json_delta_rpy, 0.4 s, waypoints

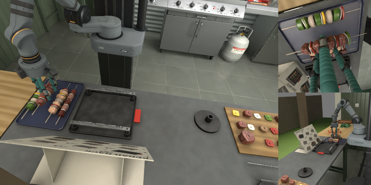R 442 -221 882, 1 0 -100, -87 -49 -1, 52. Base. Camera 923 232 1499, -68 -1 -73, -12 99 9

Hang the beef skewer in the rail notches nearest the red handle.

{"arm": {"position": {"x": -1.7, "y": 100.5, "z": 40.0}, "rotation": {"roll": 0.0, "pitch": 0.6, "yaw": 0.5}, "grip": 0.38}, "base": {"forward": 0.0, "left": -0.5, "turn_left": 0.0}}
